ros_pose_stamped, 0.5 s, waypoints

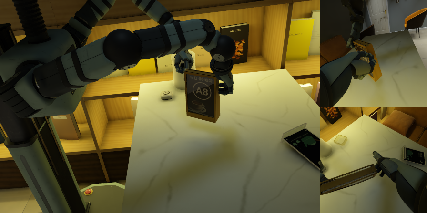R 584 -17 208, -56 44 -71, 83 19 -53, 0, tips 54 80 67, 19 68 88, 4 71 93, -11 66 89. L 475 101 196, -39 -40 -83, -64 76 -7, 0, tips 28 -66 79, 24 -92 102, 4 -34 54, -9 -31 49. Camera 471 -826 659, -7 84 -54, 99 1 -12
right_pose: {position: {x: 0.5837, y: -0.0167, z: 0.2079}, orientation: {x: -0.636, y: -0.670, z: 0.034, w: 0.382}}
right_gripper: {position: 0.0000}
right_thumb: {thumb_x: 0.0537, thumb_y: 0.0801, thumb_z: 0.0673}
right_index: {index_x: 0.0191, index_y: 0.0677, index_z: 0.0880}
right_middle: {middle_x: 0.0038, middle_y: 0.0709, middle_z: 0.0934}
right_ring: {ring_x: -0.0112, ring_y: 0.0660, ring_z: 0.0889}
left_pose: {position: {x: 0.4755, y: 0.1012, z: 0.1960}, orientation: {x: 0.320, y: -0.902, z: 0.129, w: 0.261}}
left_gripper: {position: 0.0000}
left_thumb: {thumb_x: 0.0277, thumb_y: -0.0655, thumb_z: 0.0793}
left_index: {index_x: 0.0240, index_y: -0.0918, index_z: 0.1016}
left_middle: {middle_x: 0.0041, middle_y: -0.0340, middle_z: 0.0536}
left_ring: {ring_x: -0.0086, ring_y: -0.0315, ring_z: 0.0494}

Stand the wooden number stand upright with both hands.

right_pose: {position: {x: 0.5598, y: 0.0401, z: 0.1606}, orientation: {x: -0.631, y: -0.673, z: 0.047, w: 0.384}}
right_index: {index_x: 0.0200, index_y: 0.0633, index_z: 0.0883}
right_middle: {middle_x: 0.0037, middle_y: 0.0708, middle_z: 0.0934}
right_ring: {ring_x: -0.0112, ring_y: 0.0659, ring_z: 0.0889}
left_pose: {position: {x: 0.4569, y: 0.1544, z: 0.1485}, orientation: {x: 0.320, y: -0.900, z: 0.128, w: 0.268}}
left_index: {index_x: 0.0237, index_y: -0.1010, index_z: 0.0975}
left_middle: {middle_x: 0.0042, middle_y: -0.0340, middle_z: 0.0535}
left_ring: {ring_x: -0.0086, ring_y: -0.0314, ring_z: 0.0491}
